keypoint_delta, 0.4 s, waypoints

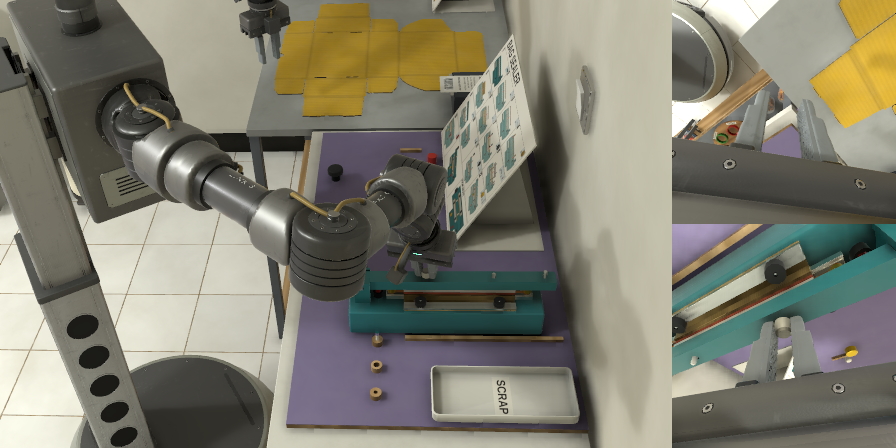R 103 1034 1067, 11 94 32, -95 0 32, 15. L -216 988 1782, 0 100 0, 82 0 57, 28. Base. Camera 1973, -4 65 76, 100 6 0

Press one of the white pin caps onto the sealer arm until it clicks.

R500500500511500496489500504 L500500501500500499500500498 B500500500
